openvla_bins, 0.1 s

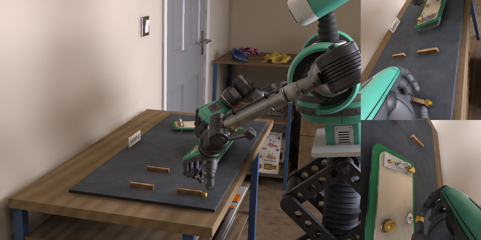R 78 57 1875, -26 75 61, -84 13 -52, 2, tips 18 33 106, 19 57 108, 7 44 67, -9 41 60, -21 41 54. L 64 184 1496, -2 97 26, 39 24 -89, 17, tips 17 -24 107, 17 -70 107, 6 -44 74, -10 -40 66, -22 -39 60. Base. Camera 600, 1 -97 -26

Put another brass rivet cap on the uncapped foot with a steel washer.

129 131 129 128 128 128 0 128 128 128 128 128 128 128 128 128 128 128 128 128 128 128 128 128 128 128 128 128 46 128 128 128 128 128 128 128 128 128 128 128 128 128 128 128 128 128 128
